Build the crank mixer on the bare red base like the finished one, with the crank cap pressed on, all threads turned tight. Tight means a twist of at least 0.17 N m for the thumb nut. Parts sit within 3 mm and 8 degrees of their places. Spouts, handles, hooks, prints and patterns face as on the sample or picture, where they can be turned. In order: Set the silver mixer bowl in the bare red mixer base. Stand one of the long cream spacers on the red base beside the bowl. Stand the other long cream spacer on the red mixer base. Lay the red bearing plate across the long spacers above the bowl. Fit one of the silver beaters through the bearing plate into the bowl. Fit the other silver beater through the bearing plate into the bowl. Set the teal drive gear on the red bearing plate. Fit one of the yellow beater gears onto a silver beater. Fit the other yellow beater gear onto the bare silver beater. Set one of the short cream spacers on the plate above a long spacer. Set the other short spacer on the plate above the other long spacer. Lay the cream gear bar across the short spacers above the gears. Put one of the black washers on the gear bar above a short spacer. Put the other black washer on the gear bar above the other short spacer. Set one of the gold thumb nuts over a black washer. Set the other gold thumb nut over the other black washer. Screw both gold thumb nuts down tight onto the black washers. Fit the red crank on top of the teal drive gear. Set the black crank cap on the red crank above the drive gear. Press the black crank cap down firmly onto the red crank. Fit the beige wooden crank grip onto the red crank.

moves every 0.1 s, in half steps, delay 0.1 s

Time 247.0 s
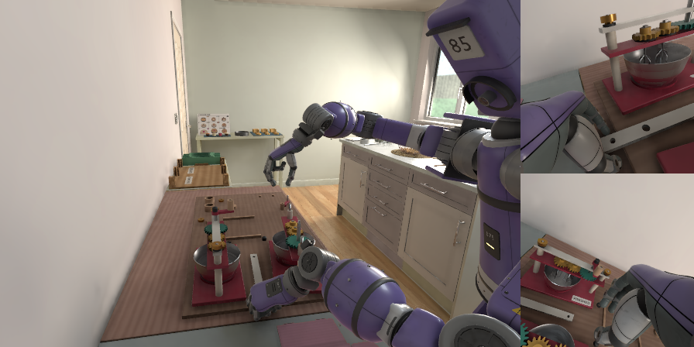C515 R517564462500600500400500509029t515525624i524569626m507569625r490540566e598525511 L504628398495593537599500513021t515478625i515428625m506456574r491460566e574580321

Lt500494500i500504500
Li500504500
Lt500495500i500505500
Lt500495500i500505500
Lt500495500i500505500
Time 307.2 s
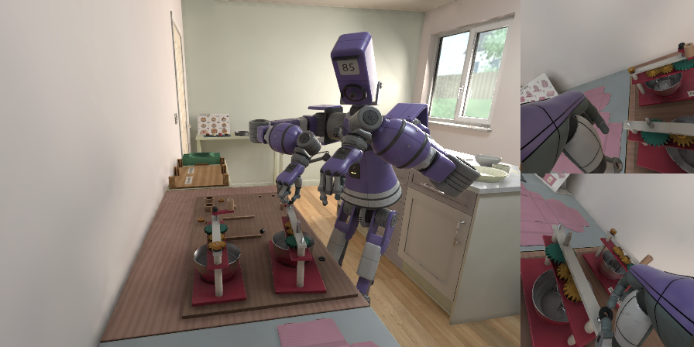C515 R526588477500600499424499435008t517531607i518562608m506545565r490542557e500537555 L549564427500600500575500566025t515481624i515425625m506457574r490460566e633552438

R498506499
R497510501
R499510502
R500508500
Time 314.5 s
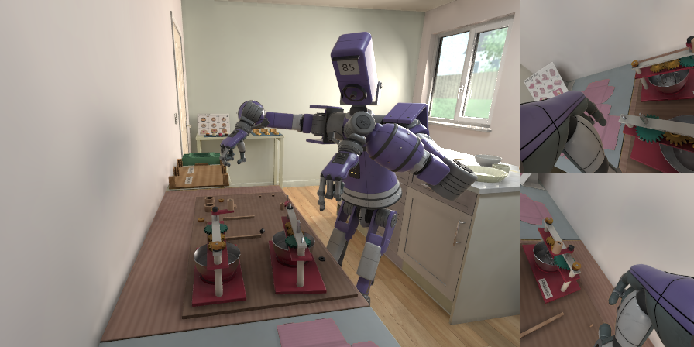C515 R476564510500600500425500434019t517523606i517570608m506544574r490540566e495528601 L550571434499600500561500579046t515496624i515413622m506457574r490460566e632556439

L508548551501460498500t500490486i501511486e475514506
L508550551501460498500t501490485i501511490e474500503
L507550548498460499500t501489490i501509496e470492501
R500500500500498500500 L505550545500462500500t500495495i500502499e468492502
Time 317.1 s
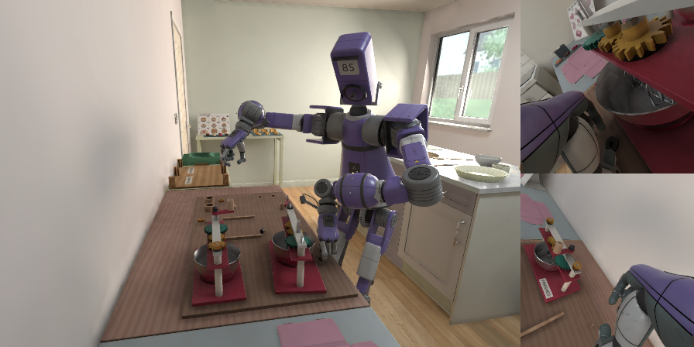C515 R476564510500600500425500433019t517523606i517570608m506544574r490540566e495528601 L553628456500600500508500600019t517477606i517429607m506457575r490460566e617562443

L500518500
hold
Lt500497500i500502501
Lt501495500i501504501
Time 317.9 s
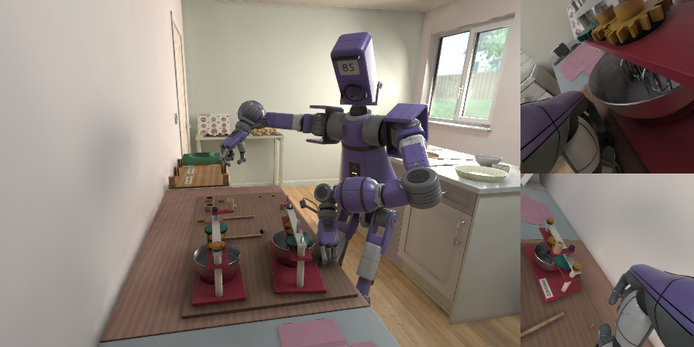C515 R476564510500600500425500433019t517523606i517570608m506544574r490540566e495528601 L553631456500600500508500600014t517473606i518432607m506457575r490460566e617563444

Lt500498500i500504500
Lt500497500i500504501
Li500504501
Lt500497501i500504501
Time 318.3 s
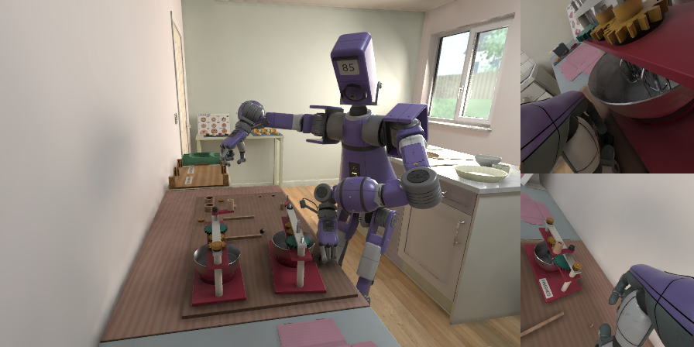C515 R476564510500600500425500433019t517523606i517570608m506544574r490540566e495528601 L552631456500600500508500600009t517470606i518436607m506457575r490460566e617563444

L501504503t500501500i500501500
Lt501498499i501502499m500500498r500500498
Lt501498498i501503498m500500497r500500497
Lt501497499i501504499m500500497r500500497
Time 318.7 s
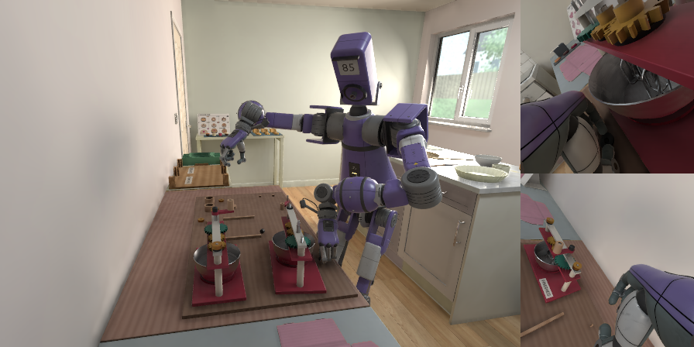C515 R476564510500600500425500433019t517523606i517570608m506544574r490540566e495528601 L553631456500600500508500600008t518470606i518437607m506457573r490460564e617563444

Lt500497499i500504499m500500497r500500497
Lm500500497r500500497
Lm500500497r500500497
hold
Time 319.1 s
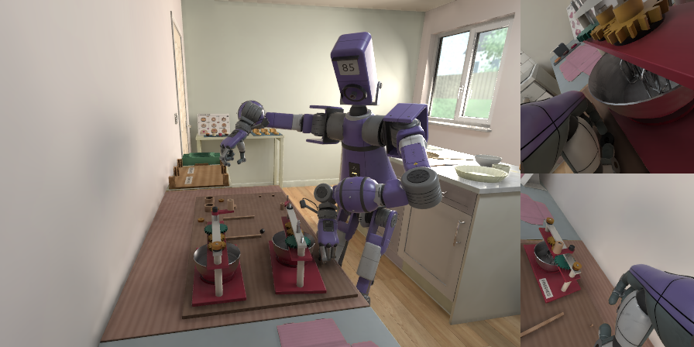C515 R476564510500600500425500433019t517523606i517570608m506544574r490540566e495528601 L552631456500600500508500600008t518469606i518437607m506457569r490460560e617563444

L501496503m500500497r500499498e497492496
L501488503
L500482500
L500476500t500497499i501504499m500499498r500499499
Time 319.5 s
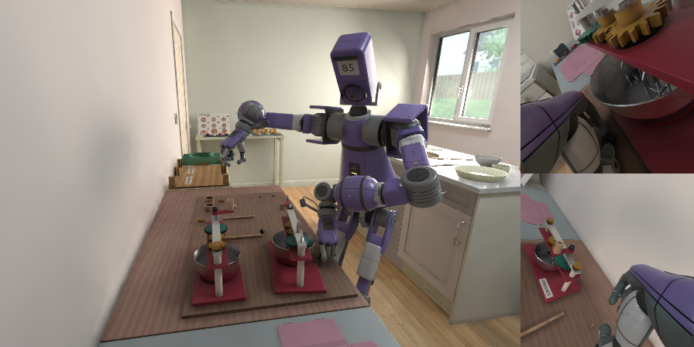C515 R476564510500600500425500433019t517523606i517570608m506544574r490540566e495528601 L553629456500600500508500600007t518469606i518437607m506457566r490459559e616562443

L500458500
L499438497
L497418496e502460487
L495410491e501452485
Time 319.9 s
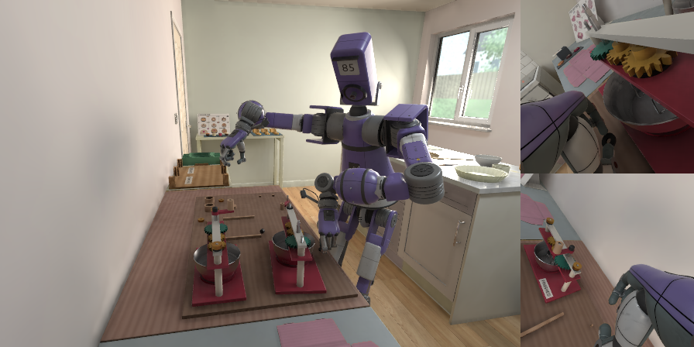C515 R476564510500600500425500433019t517523606i517570608m506544574r490540566e495528601 L553617456500600500508500600008t518469606i518438608m506456564r490458558e617557441

L485410477500508500500e505448485
L474418458500518500500e514448485
L462424437500526500500
L453436423500530500500
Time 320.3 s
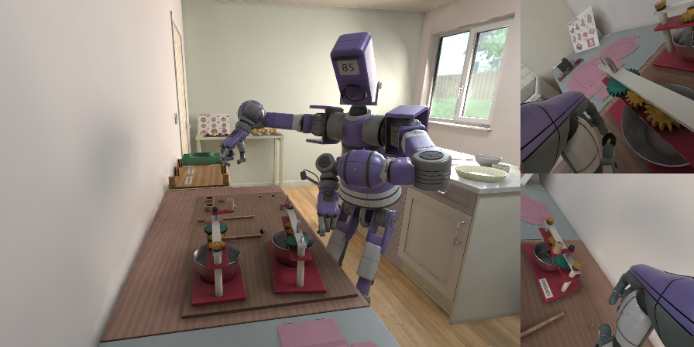C515 R476564510500600500425500433019t517523606i517570608m506544574r490540566e495528601 L548600448500600500519500598008t518469606i518438608m506456564r490458558e619546438

L449442417500534500500
L448442416500534500500
L448442416499534502500e504464495
L448444416499534502500
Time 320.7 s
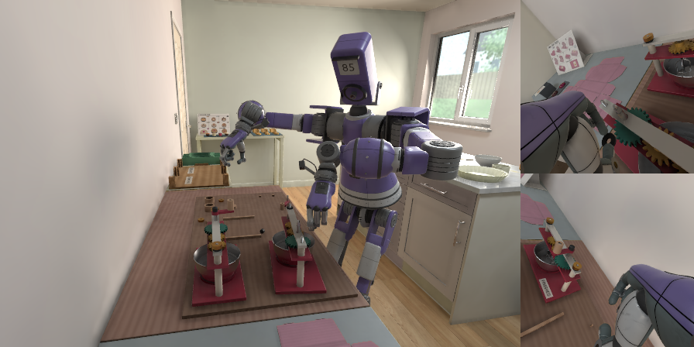C515 R476564510500600500425500433019t517523606i517570608m506544574r490540566e495528601 L537588431500600500542500591008t518469606i518438608m506456564r490458558e622539437

L454464426499530502500
L462490441499524502500
L476520462500516500500
L492538485
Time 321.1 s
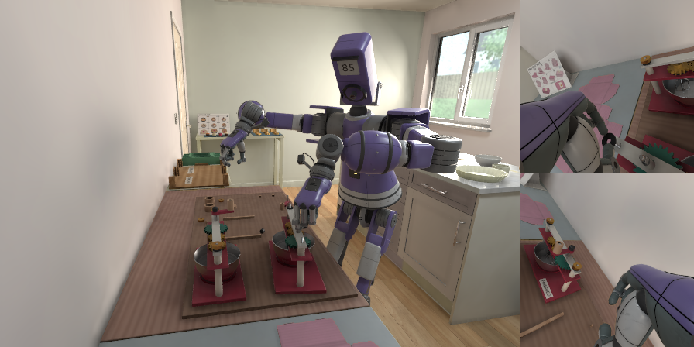C515 R476564510500600500425500433019t517523606i517570608m506544574r490540566e495528601 L529584419500600500557500582008t518469606i518438608m506456564r490458558e620537437

L501532498
hold
hold
L499502502
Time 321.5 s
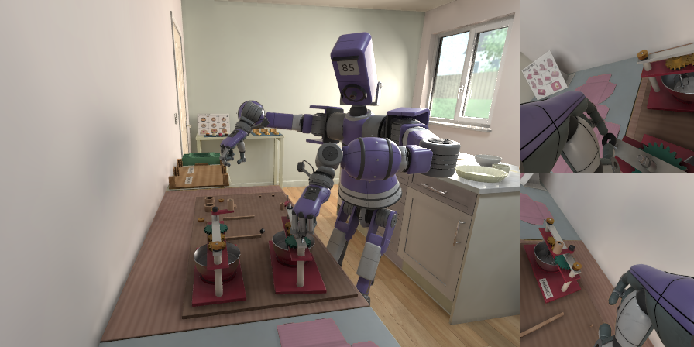C515 R476564510500600500425500433019t517523606i517570608m506544574r490540566e495528601 L529588418500600500557500582008t518469606i518438608m506456564r490458558e620539437

L500502500499500502500
L500502500
L500502500501500503500
L500500500500500504500
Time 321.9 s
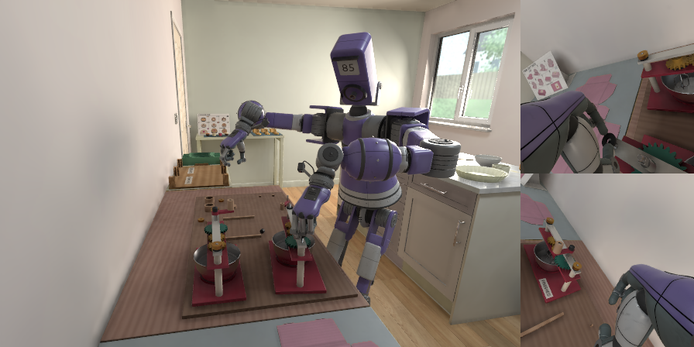C515 R476564510500600500425500433019t517523606i517570608m506544574r490540566e495528601 L529589418499600500557501582008t518469606i518438608m506456564r490458558e620539437

L500500500500500504500
L500500500500500504500
L500500500503500504500
L503500499503500504500
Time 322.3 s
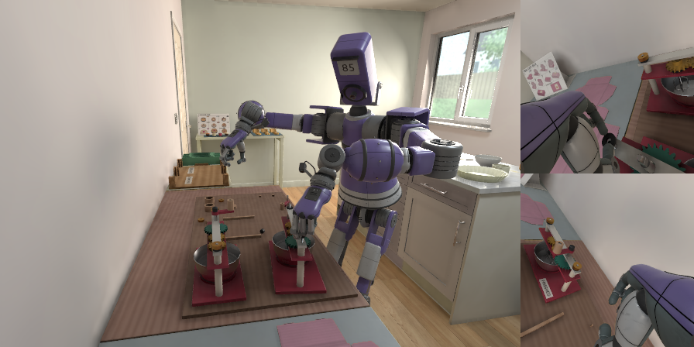C515 R476564510500600500425500433019t517523606i517570608m506544574r490540566e495528601 L529589419496600500557502582008t518469606i518438608m506456564r490458558e622540437

L501500498500500504500
L500502500500500504500
L500504500
L500508500501500503500
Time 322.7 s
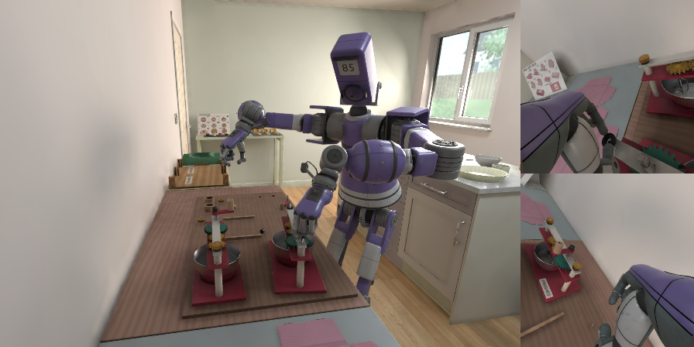C515 R476564510500600500425500433019t517523606i517570608m506544574r490540566e495528601 L529589418493600501557503582008t518469606i518438608m506456564r490458558e623541437

L500510500t500496498i501505498
L500510500
L500504500
hold
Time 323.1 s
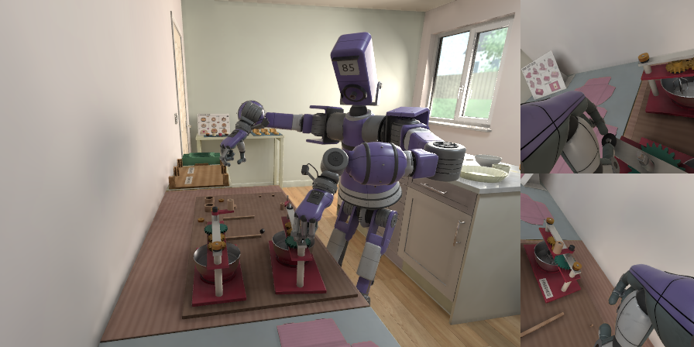C515 R476564510500600500425500433019t517523606i517570608m506544574r490540566e495528601 L529591418492600501557504582008t518469607i519438608m506456564r490458558e624541437

hold
L498506499504500497500
L499512497506500496500
L498514499506500496500e493496501
L498514499
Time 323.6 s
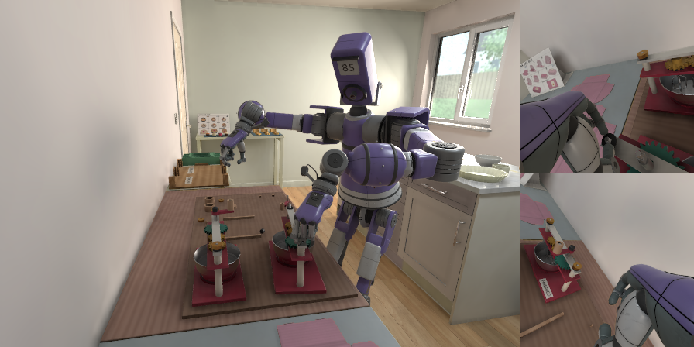C515 R476564510500600500425500433019t517523606i517570608m506544574r490540566e495528601 L529592418494600504557500582008t518469607i519438608m506456564r490458558e623541437

hold
L500506500
hold
hold
Lt500498499i500502499
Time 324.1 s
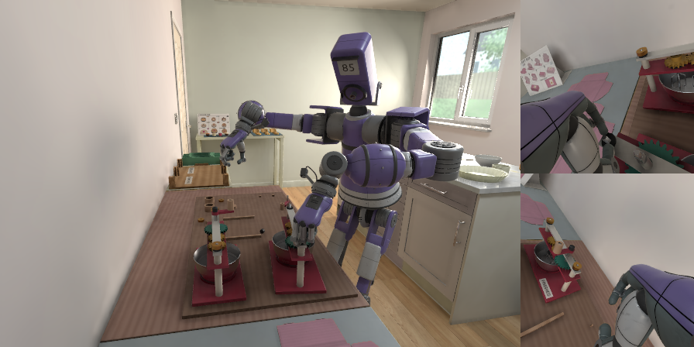C515 R476564510500600500425500433019t517523606i517570608m506544574r490540566e495528601 L529593418494600505557500582008t518469607i519438608m506456564r490458558e622541437

Lt500500501i500501500
Lt500501500i500499500
Lt500502500i500498500
Lt500503500i500497500
Lt500504500i500496500m500500501r500500501
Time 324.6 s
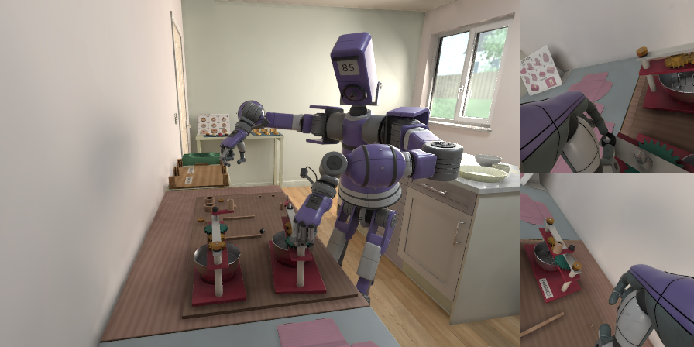C515 R476564510500600500425500433019t517523606i517570608m506544574r490540566e495528601 L529593418494600505557499582009t517470607i519437608m506456564r490458558e622541437

Lt500506501i499493500m500501505r500501504
Lt499504500m500500506r500501505
Lm500500506r500501505
Li499499500m500500505r500501504
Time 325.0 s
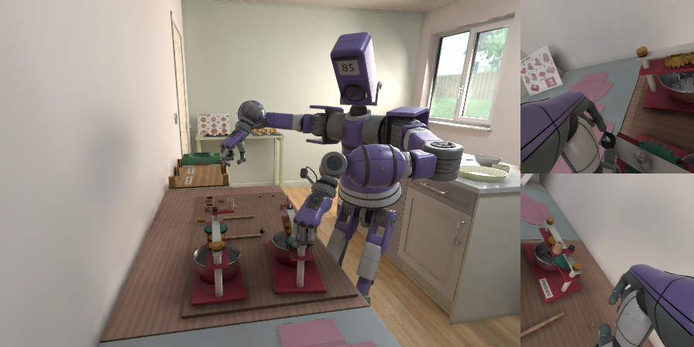C515 R476564510500600500425500433019t517523606i517570608m506544574r490540566e495528601 L529593418494600505557500582019t517477607i518430608m506456570r490459562e622541437

hold
Lr500500502
hold
hold
L500480500
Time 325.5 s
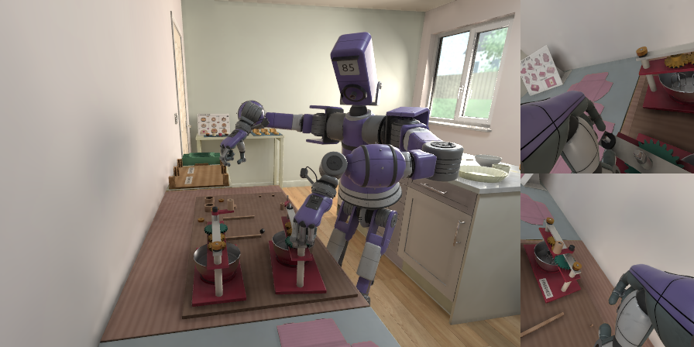C515 R476564510500600500425500433019t517523606i517570608m506544574r490540566e495528601 L529593418494600505557500582019t516477607i517429608m506456574r490460566e622541437

L500458500
L500442500
L500440500
L500434500
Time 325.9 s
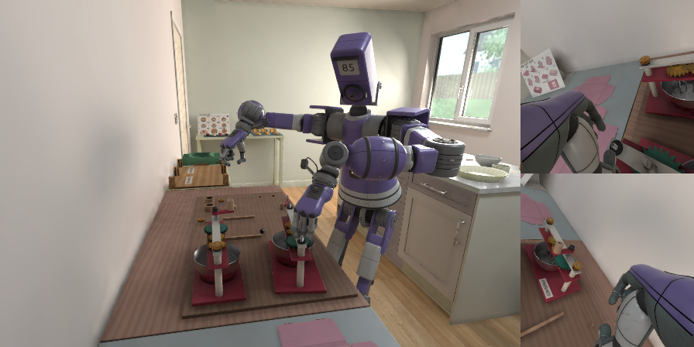C515 R476564510500600500425500433019t517523606i517570608m506544574r490540566e495528601 L529583418494600504557500582019t516477607i517429608m506456574r490460566e622538437

L505432503
L529438514499510497500e529468496
L555444525495520496500
L571456533494526495500
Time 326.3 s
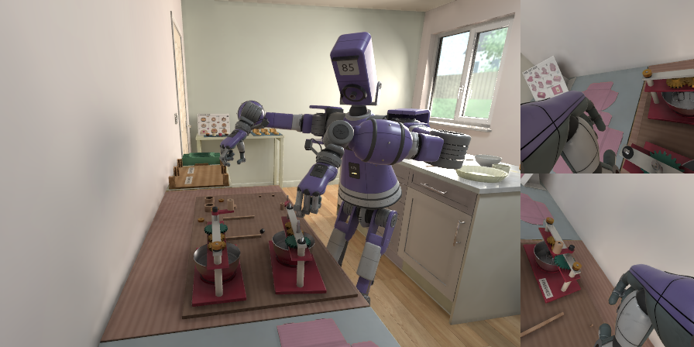C515 R476564510500600500425500433019t517523606i517570608m506544574r490540566e495528601 L533572420495600504561500580019t516477607i517429608m506456574r490460566e624533436

L574466534495528493500
L564472529496524494500
L543480521497516496500
L523490511499508497500
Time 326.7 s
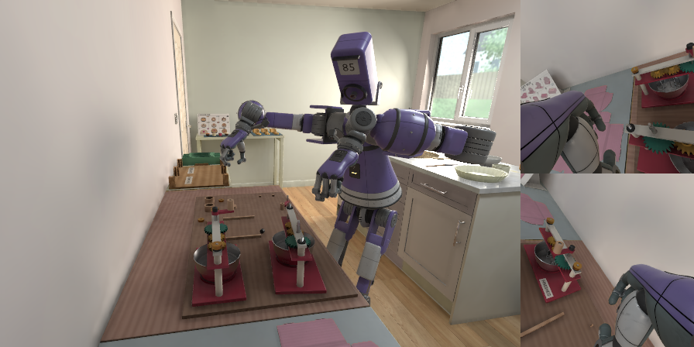C515 R476564510500600500425500433019t517523606i517570608m506544574r490540566e495528601 L548565427499600500574501567019t516477607i517429608m506456574r490460566e641530436

hold
hold
hold
Rt500500501i500502502m500500501
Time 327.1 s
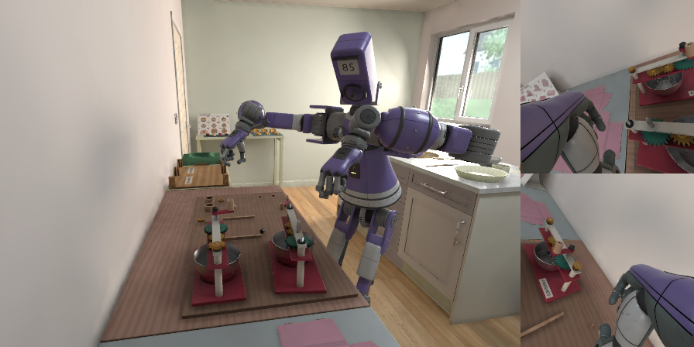C515 R476564510500600500425500433019t517523606i517570608m506544574r490540566e495528601 L549564427500600500575500567019t516477607i517429608m506456574r490460566e641530436

Rt501495509i500509510m499501512
Rt502483516i501521516m498514535
Rt499472515i504527513m499537546
Rt500473507i505523505m501557535
Rt498483501i505512500m502546515
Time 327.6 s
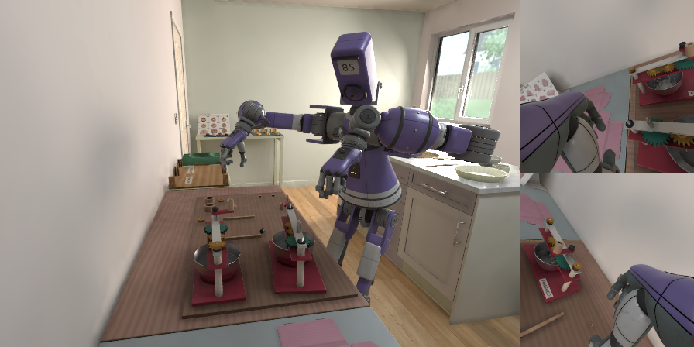C515 R476564510500600500425500433055t518505623i518593625m505558611r490540566e495528601 L549564427500600500575500567019t516477607i517429608m506456574r490460566e641530436

Rt498492499i503505499m501527501
hold
hold
R493514523500494500500t500506501i501494501m500494500
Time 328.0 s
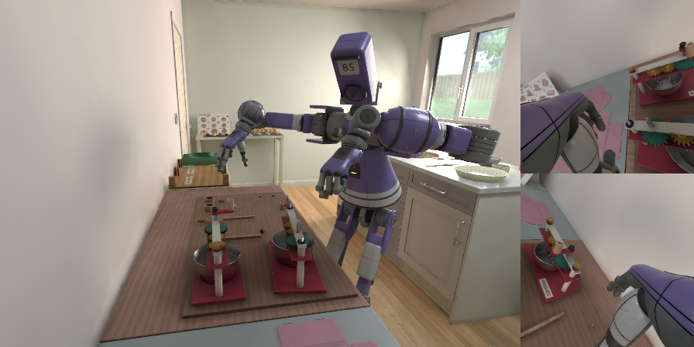C515 R476564510500600500425500433096t515488623i523606624m506606625r490540566e495528601 L549564427500600500575500567019t516477607i517429608m506456574r490460566e641530436

R484530550500486500500t500512501i500488501m500487500
R475544577500478500500t500515501i500488500m500487500
R471552591500474500500t500513500i500489500m500488500
R468556596500472500500t500513500i500488500m500488500
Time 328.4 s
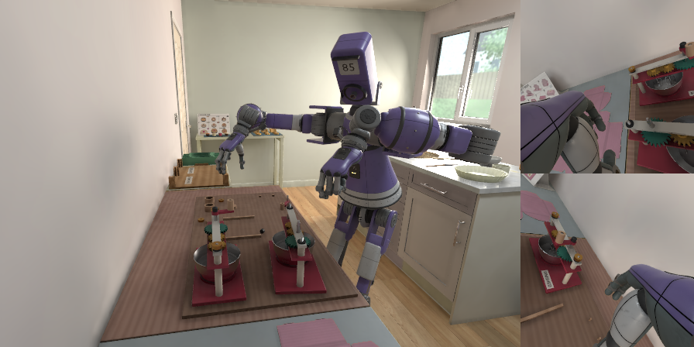C515 R472571521500600500433500426076t515502624i523593625m506593625r490540566e499532616 L549564427500600500575500567019t516477607i517429608m506456574r490460566e641530436

R468558596500472500500t500513500i500487500m500488500 L500500500
R468556596500472500500t500513500i500488500m500488500
R468556596500472500500t500503500i500499500m500499500
R468556598500472500500t501516497i500493499m500493498r500500498
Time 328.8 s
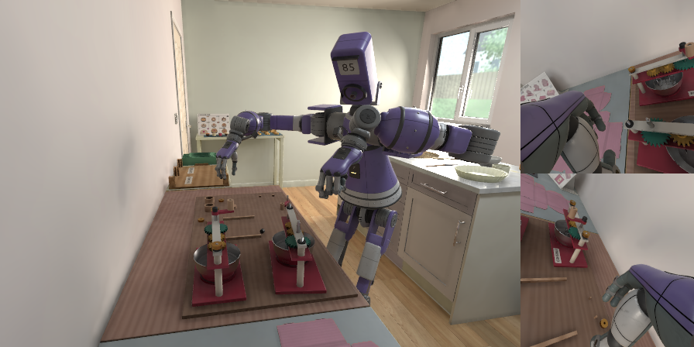C515 R466582540500600500449500414045t515517624i524577625m506578625r490540566e508535632 L549564427500600500575500567019t516477607i517429608m506456574r490460566e641530436

R468556596500472500500t500501500i500495500m500496500r500500501
R469556594502470501500t500501500r500500501
R468558596502470501500t500505500i500497500m500498500r500500501
R468558598500470500500t501522495i499490498m500491498r500500497
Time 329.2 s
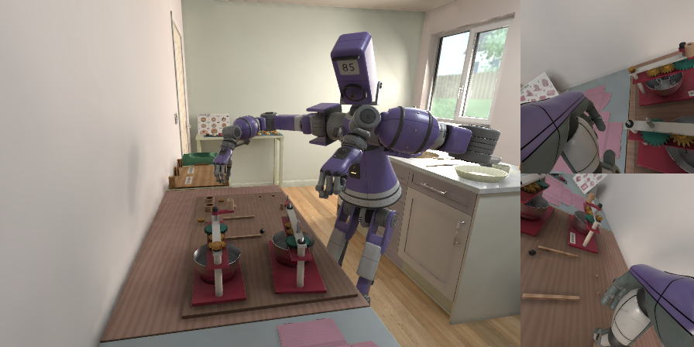C515 R459594560500600500468500405037t515521624i523573625m506574625r490540566e514535638 L549564427500600500575500567019t516477607i517429608m506456574r490460566e641530436

R469558594500472500500t500498500i500501500m500499500r500499500
R473558587500472500500r500500501
R475562577502474501500
R485558548502484501500
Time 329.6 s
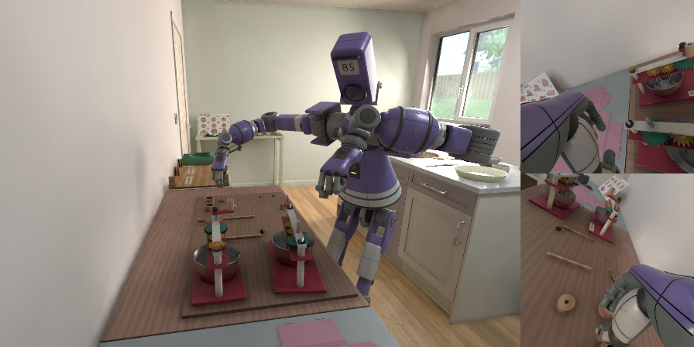C515 R453606579501600499487500401033t515524624i523572625m506572625r490540566e513537638 L549564427500600500575500567019t516477607i517429608m506456574r490460566e641530436

R491550522
R498532508
hold
hold
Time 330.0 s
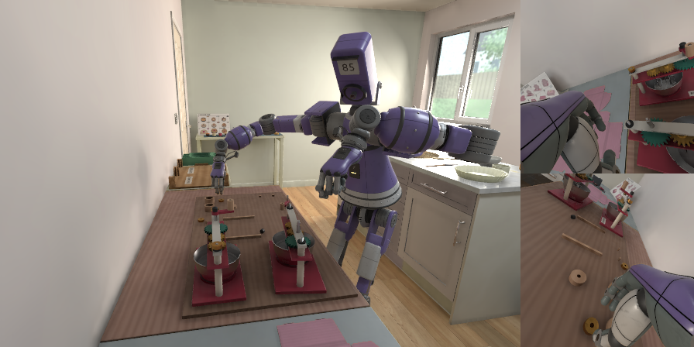C515 R451615584500600500491500400037t515521624i524573625m506573625r490540566e512539636 L549564427500600500575500567019t516477607i517429608m506456574r490460566e641530436

hold
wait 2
R498498499
hold
hold
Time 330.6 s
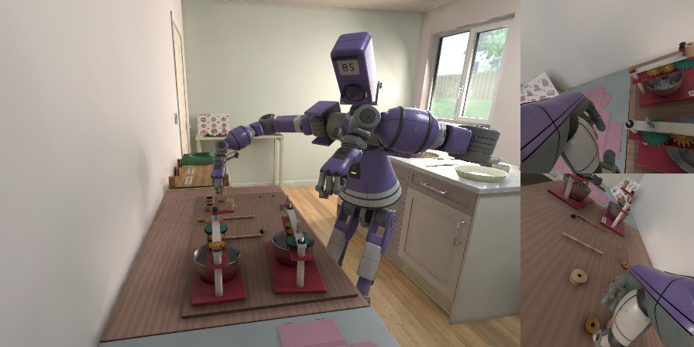C515 R451615584500600500491500400037t515521624i524573625m506573625r490540566e512539636 L549564427500600500575500567019t516477607i517429608m506456574r490460566e641530436

hold
R501520498500498500500
R501540498497498501500
R501546498
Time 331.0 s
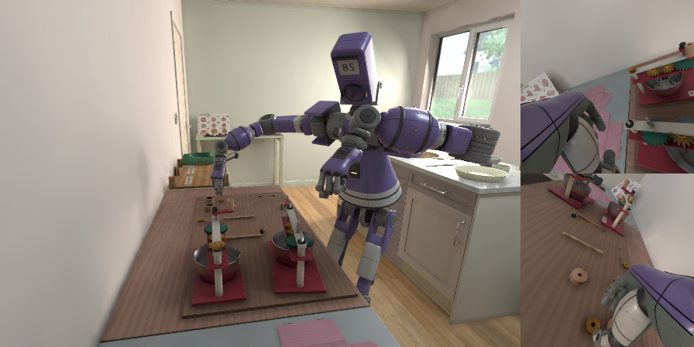C515 R451617583500600500492500400037t515521624i524573625m506573625r490540566e511539635 L549564427500600500575500567019t516477607i517429608m506456574r490460566e641530436

R500536500
R500530500
R500526500
R500516500
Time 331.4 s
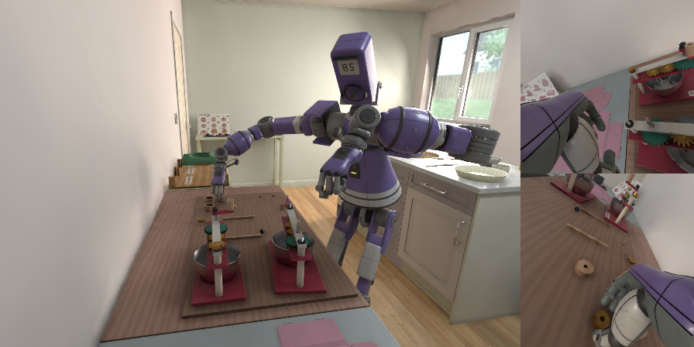C515 R451625583500600499492499400037t515521624i524573625m506573625r490540566e509543632 L549564427500600500575500567019t516477607i517429608m506456574r490460566e641530436

hold
hold
Rt500504500i500496500m500496500
R500500500
Rt500504500i500495500m500496500
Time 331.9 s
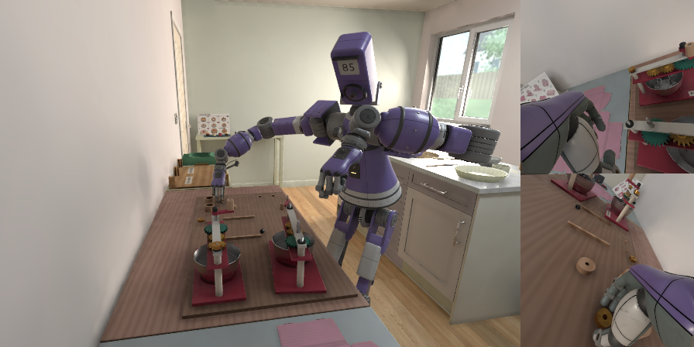C515 R451626583500600499492499400031t515524624i524570625m506570625r490540566e509543632 L549564427500600500575500567019t516477607i517429608m506456574r490460566e641530436

Rt500503500i500495500m500496500
Rt500503500i500495500m500496500
Ri500495500m500496500
Rt499503500i500495500m500496500
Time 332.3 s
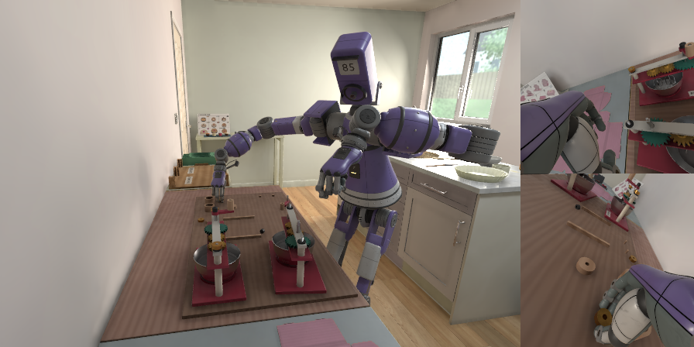C515 R451626583500600499492499400023t516527624i524565625m506565625r490540566e509543632 L549564427500600500575500567019t516477607i517429608m506456574r490460566e641530436

Rt499498500i501500500m500496500
Ri500501499m500496500
Rt501503500i499497500m501500500
Rt501511498i499494499m500498499r500500498
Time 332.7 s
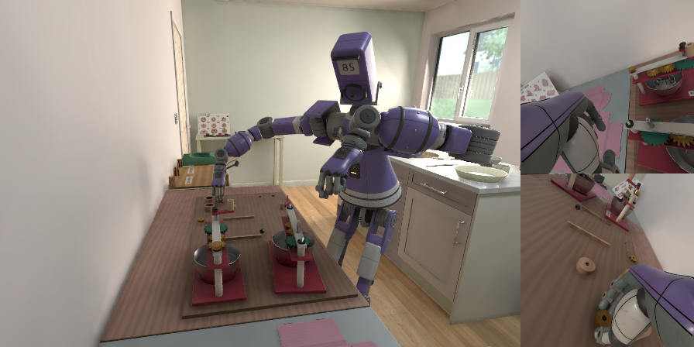C515 R451626583500600499492499400022t515525624i524564625m506561625r490540566e509543632 L549564427500600500575500567019t516477607i517429608m506456574r490460566e641530436

Rt501512498i499493499m500497499r500500497
Rt501511497i499493498m500495498r500500497
Rt501512497r500500497
Rt501513497i499491498m500494498r500500497
